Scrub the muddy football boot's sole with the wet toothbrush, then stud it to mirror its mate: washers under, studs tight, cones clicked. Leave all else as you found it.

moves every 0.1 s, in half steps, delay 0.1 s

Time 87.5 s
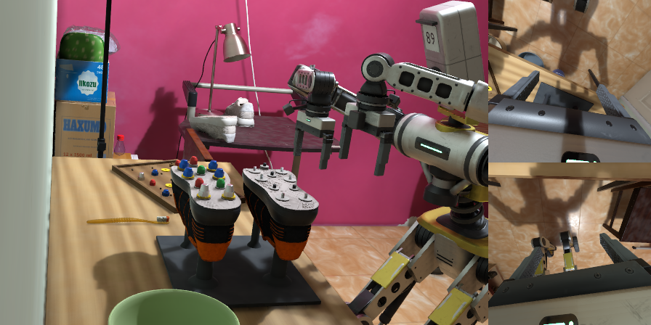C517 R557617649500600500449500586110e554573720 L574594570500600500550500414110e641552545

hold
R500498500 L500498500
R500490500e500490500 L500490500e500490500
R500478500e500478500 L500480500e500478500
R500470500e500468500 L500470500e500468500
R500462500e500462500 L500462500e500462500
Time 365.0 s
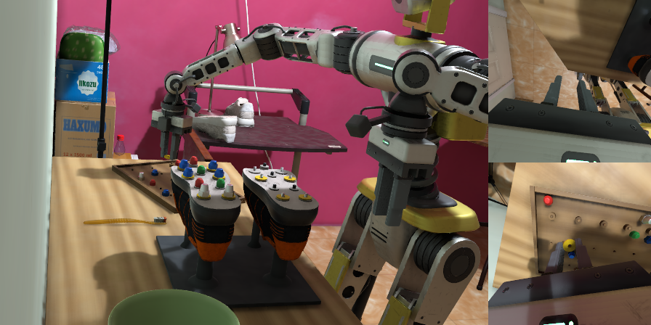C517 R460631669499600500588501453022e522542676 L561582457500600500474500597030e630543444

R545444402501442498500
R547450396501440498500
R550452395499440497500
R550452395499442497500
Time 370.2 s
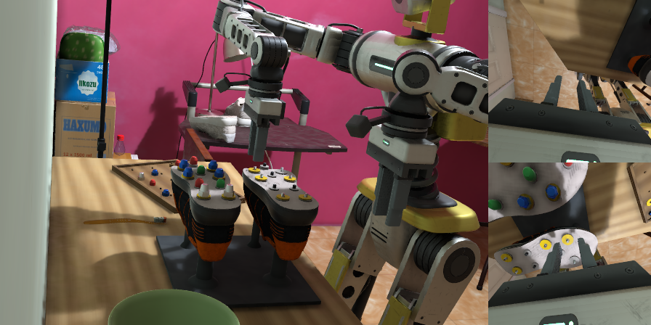C517 R515589553500600500479500598032e495526620 L561582457500600500474500597030e630543444

R475494603500568500500
R475530607501568498500
R477556603501568498500e536528609
R479568600500568500500
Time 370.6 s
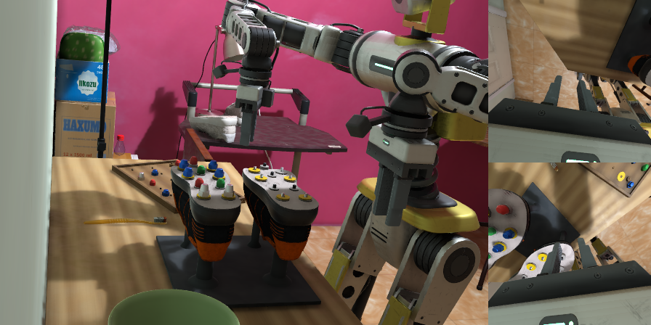C517 R510590575500600500529500596032e499527643 L561582457500600500474500597030e630543444

R479570598500568500500
R477570599502568501500
R477570599502568501500
R479568598500568500500
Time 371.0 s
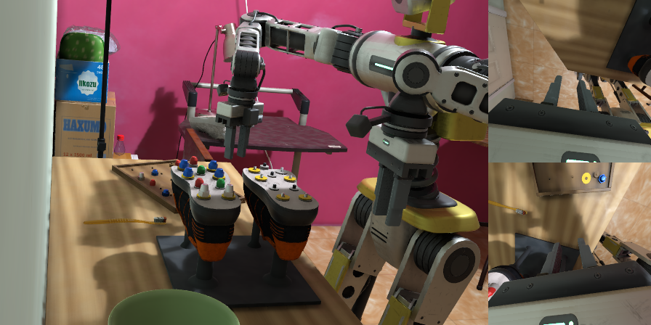C517 R505606597500600500573500568032e510535665 L561582457500600500474500597030e630543444

R478568597500568500500
R478568595500566500500
R480566587502560501500
R483560573502552501500
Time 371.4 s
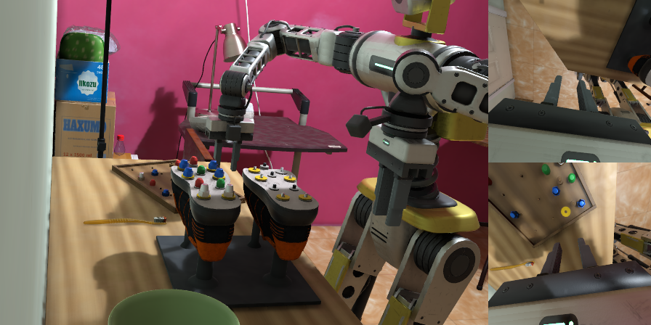C517 R500621618500600499597500524032e525540679 L561582457500600500474500597030e630543444

R489558545500540500500
R495554522500526500500
R497542507
R499526502500502500500
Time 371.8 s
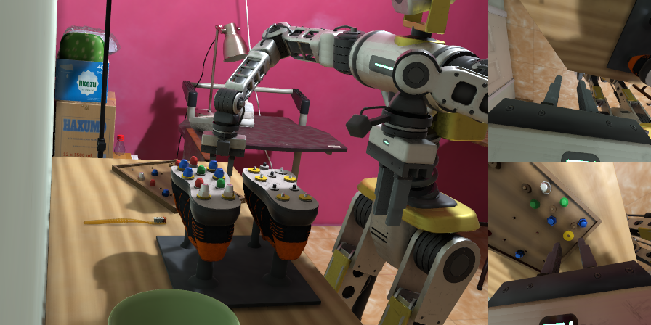C517 R498634627500600500600500497032e529541681 L561582457500600500474500597030e630543444

R500512500
hold
hold
hold
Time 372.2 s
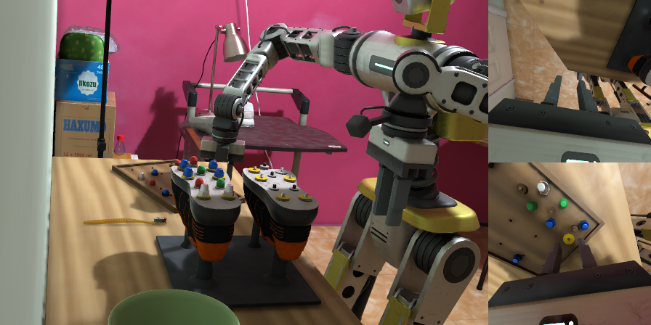C517 R498636627500600500600500497032e527542680 L561582457500600500474500597030e630543444

hold
hold
hold
R498516499502512501500
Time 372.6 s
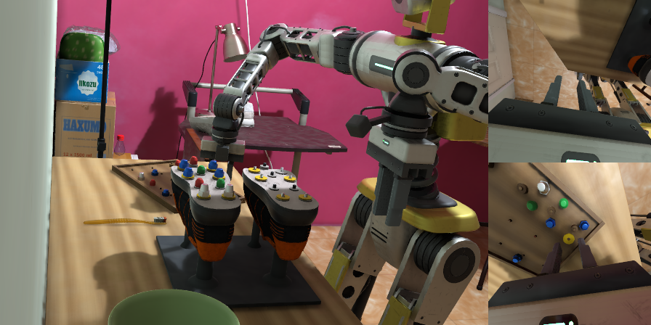C517 R498636627500600500600500497032e527542680 L561582457500600500474500597030e630543444

R498532499502522501500e477504483
R498536499500516500500
R498528499
R502516501
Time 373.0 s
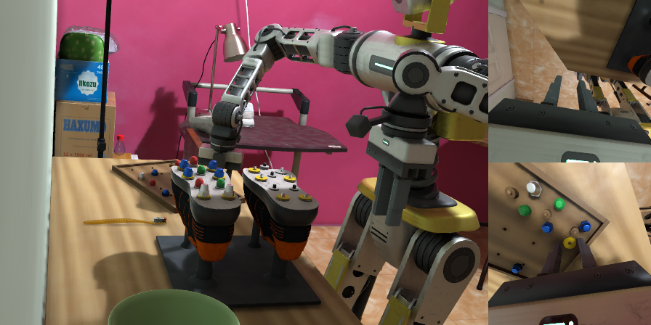C517 R497642627500600500599500487032e524543677 L561582457500600500474500597030e630543444

hold
R500500500
hold
R500500500500500500497
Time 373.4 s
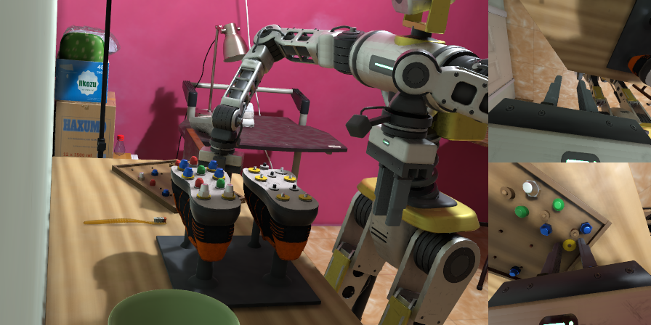C517 R497643627500600500599500487032e523543677 L561582457500600500474500597030e630543444

R500500500500500500496
hold
R500500500500500500497
hold
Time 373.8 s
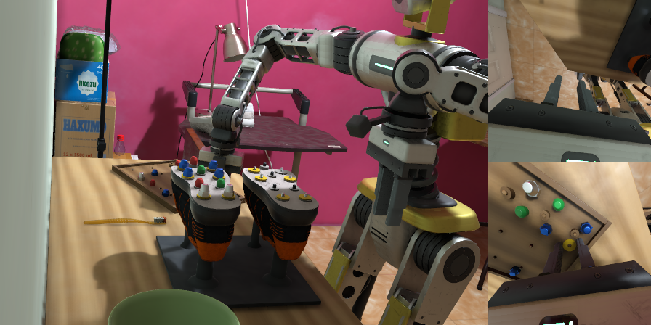C517 R497643627500600500599500487025e523543677 L561582457500600500474500597030e630543444

R500500500500500500497
hold
R500500500500500500497
R500496500
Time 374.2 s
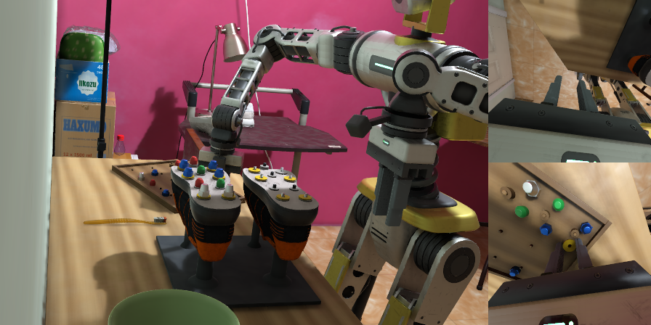C517 R497643627500600500599500487023e523543677 L561582457500600500474500597030e630543444

R501474498
R502446494500496500496
R510424478500474500508
R521414457500450500500
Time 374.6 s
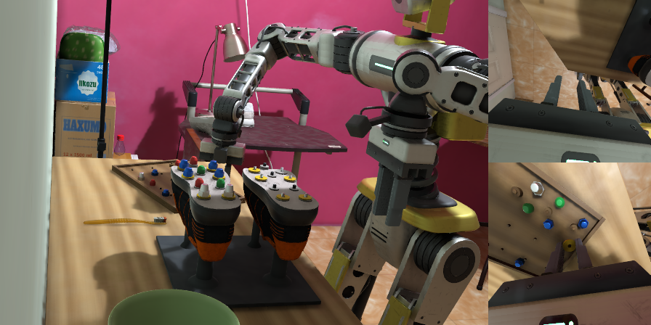C517 R498635626500600500600500490022e526542679 L561582457500600500474500597030e630543444

R528418436500438500500
R534426421501436498500
R537432416501434498500
R538432416500434500500e442480453
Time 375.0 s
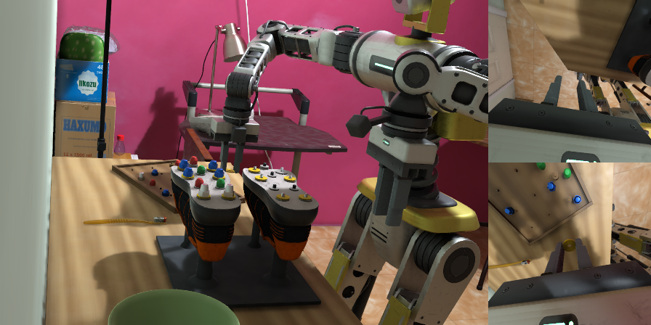C517 R505618611500600500593500536023e524540678 L561582457500600500474500597030e630543444

R538432416500436500500e440472443
R538432418501436498500e437470429
R538432418501436498500e440466426
R538432418498436499500e448462414
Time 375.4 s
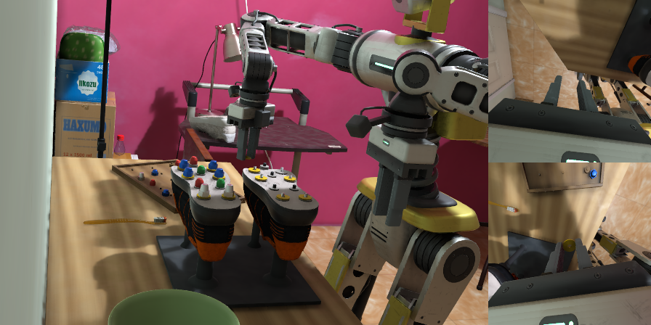C517 R513602593500600500565500576023e511534665 L561582457500600500474500597030e630542444

R537432416498436499500
R537434416501436498500
R540444413501438498500
R542460409498438499500
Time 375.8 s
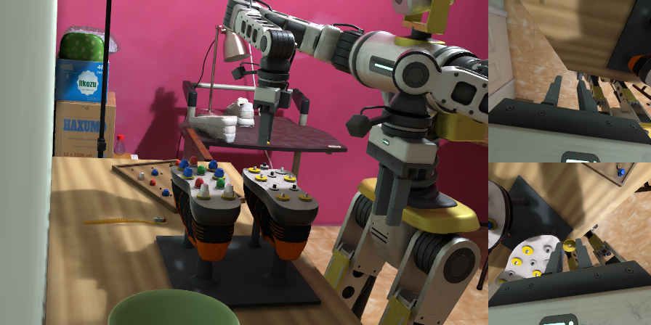C517 R521588574500600501521499598023e500525645 L561582457500600500474500597030e630543444

R539486410498442499500e482480392
R534510421498448499500e488498401
R522532449498464499500e494514434
R510546478498480499500e496524468
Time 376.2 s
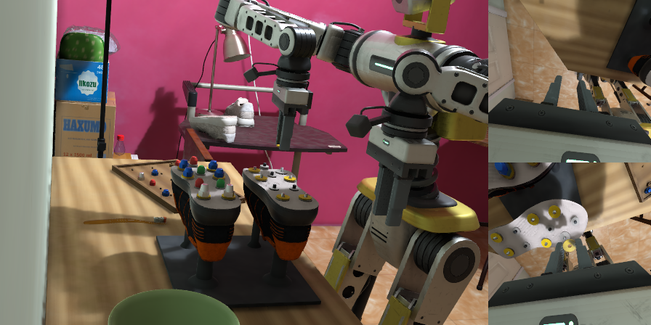C517 R530586556500600500479500598023e496521621 L561582457500600500474500597030e630543444

R502542494500492500500e495528487
R500528500e496520494
R500514500500500500500e498508499
Re499502502
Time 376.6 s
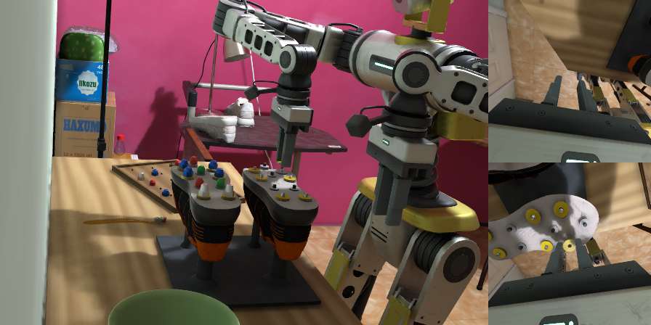C517 R530594555500600501473500596023e495526616 L561582457500600500474500597030e630542444

hold
hold
R500502500500500500504
R499504502
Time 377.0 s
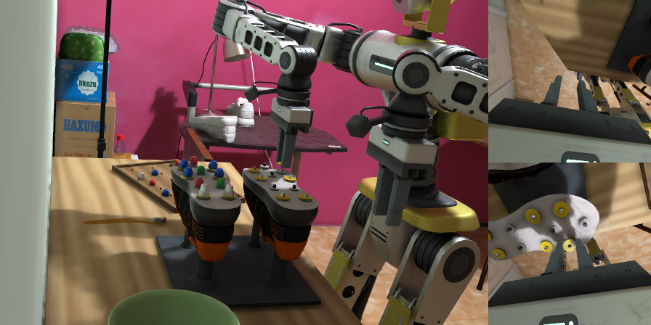C517 R530594555500600500473500596023e495527616 L561582457500600500474500597030e630542444

R499506502499500502500
R500508500
R500510500
R500512500
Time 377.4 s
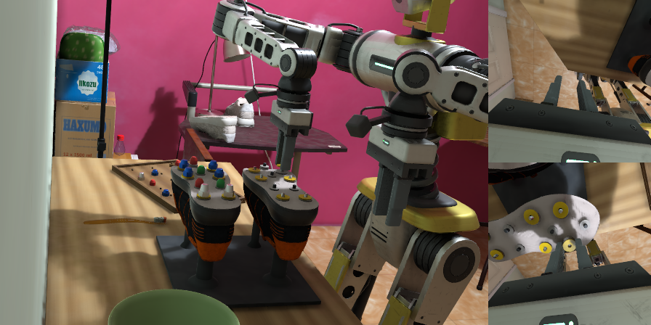C517 R530595555499600500473500596022e495527616 L561582457500600500474500597030e630542444

R500510500
R500510500
R500508500
R500500500
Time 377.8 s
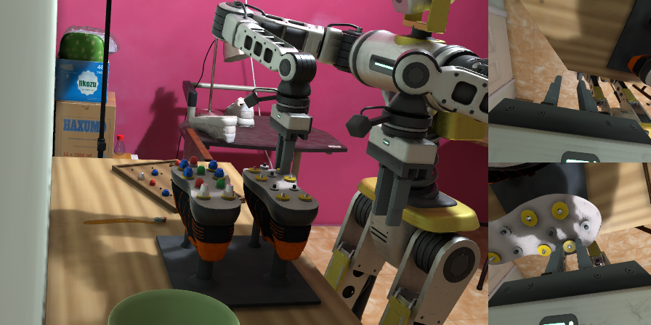C517 R530597555499600500473500596022e495529616 L561582457500600500474500597030e630542444

hold
hold
hold
hold
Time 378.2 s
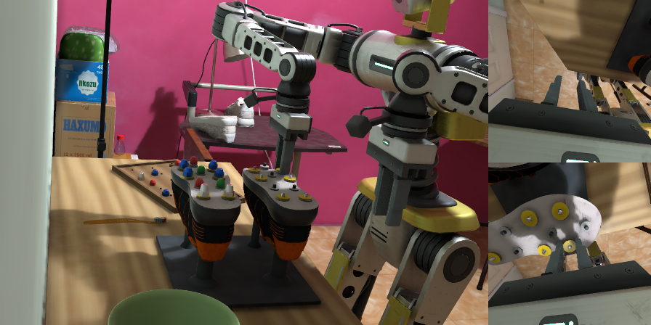C517 R530597555499600500473500596022e494529616 L561582457500600500474500597030e630542444

hold
R502500501500500500510
hold
hold
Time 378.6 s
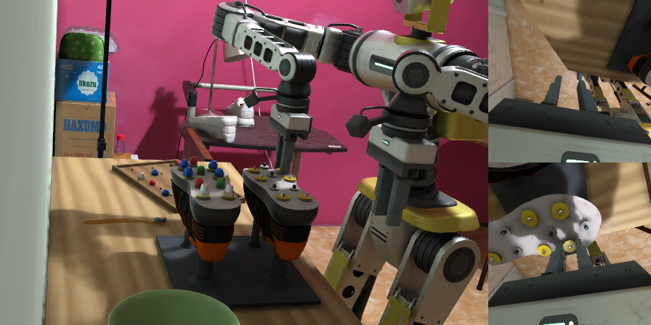C517 R530597555499600500473500596032e494529616 L561582457500600500474500597030e630542444

hold
hold
R500482500
R499456502
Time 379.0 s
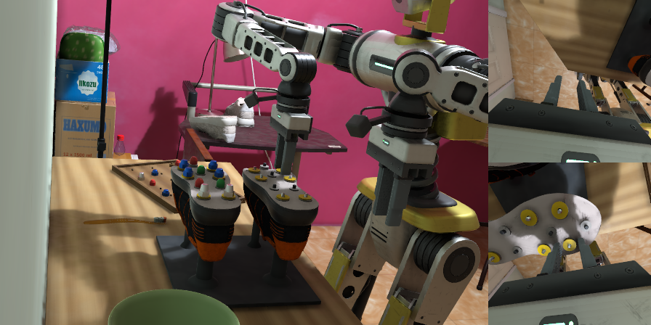C517 R530597555499600500473500596032e495529616 L561582457500600500474500597030e630542444

R490454522500520500500
R480470552498548499500
R471496577498566499500
R469522587501572498500
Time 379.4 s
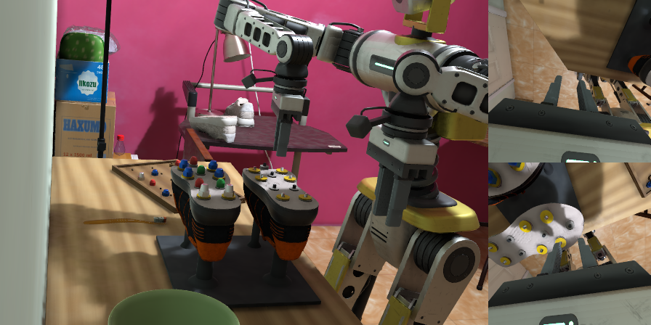C517 R527589562499600499497501600032e495525624 L561582457500600500474500597030e630542444

R468536589501572498500
R468540589500572500500e537522612
R467540590500572500500
R466538590502572501500
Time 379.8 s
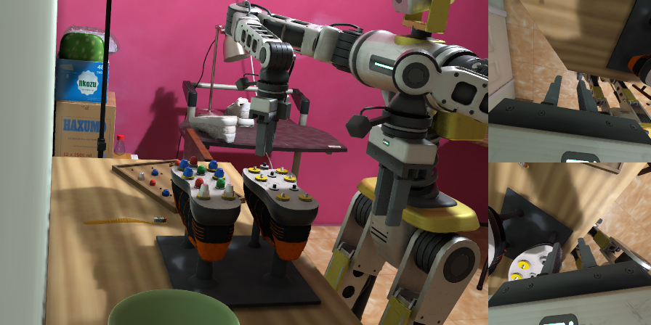C517 R520597582500600499550501587032e501529649 L561582457500600500474500597030e631542444

R466538590502572501500
R468538589500572500500
R468538589500572500500
R467538590502572501500
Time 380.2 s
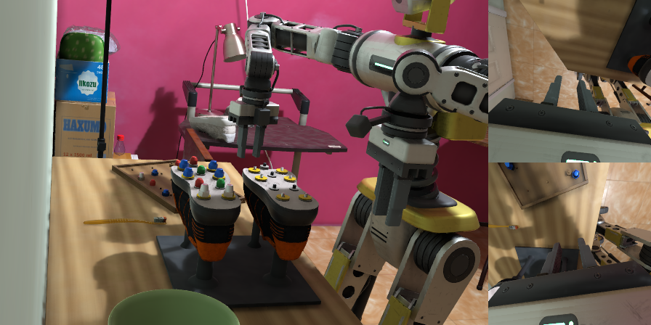C517 R513605602500600499588501547032e516536671 L561582457500600500474500597030e630542444

R466538590502572501500
R466538588500572500500
R468538589500572500500
R467538590500572500500
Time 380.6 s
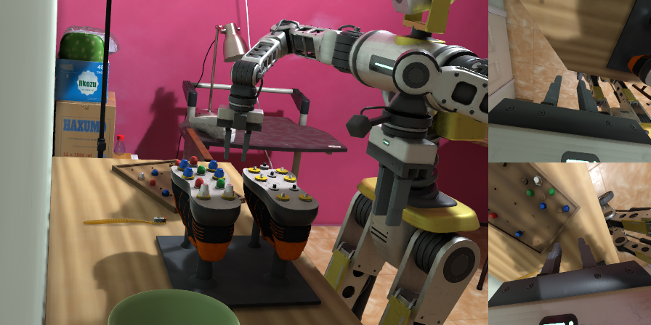C517 R505614622500600499600500493032e533539684 L561582457500600500474500597030e630542444

R466538590500572500500
R466538588500572500500
R471538583502568501500e527504507
R475538574502562501500e516504503
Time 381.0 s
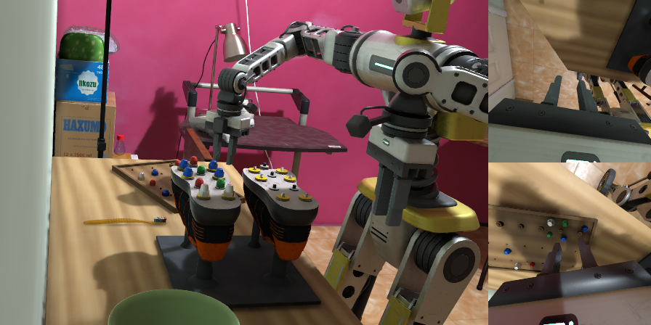C517 R498623641500600499581500441032e544539688 L561582457500600500474500597030e630542444

R480542552500548500500e501504498
R487546529500532500500
R494542513502518501500
R498532504
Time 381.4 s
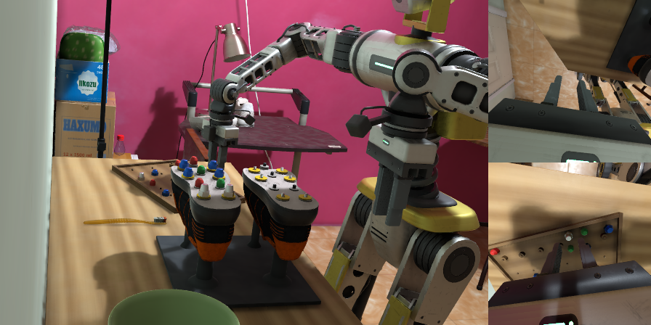C517 R494632651500600500558500418032e544540689 L561582457500600500474500597030e630542444

R500518500
hold
hold
hold
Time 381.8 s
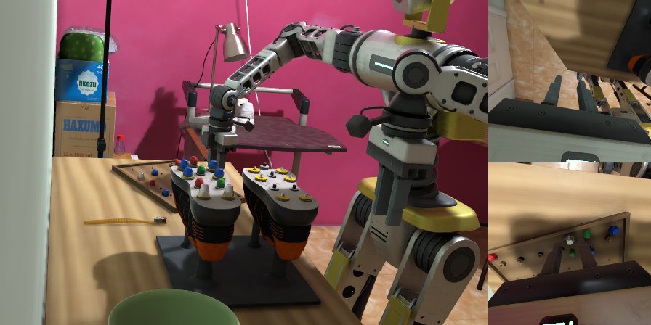C517 R494635651499600500557501418032e541540688 L561582457500600500474500597030e630542444

hold
R500518500498500499495
R498534499
R498536499
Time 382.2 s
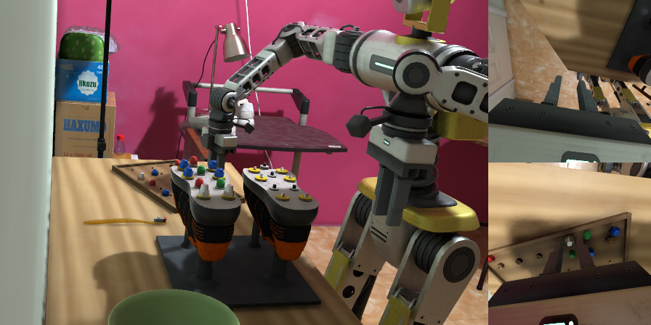C517 R494638651500600500557500418027e541540687 L561582457500600500474500597030e630542444

R499528497
R500514500
R500504500
R500500500
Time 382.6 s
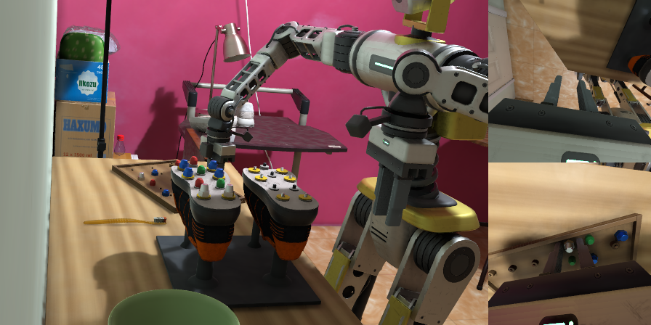C517 R494643651500600500557500418027e536540685 L561582457500600500474500597030e630542444

hold
R500500500500500500495
hold
R500500500500500500495
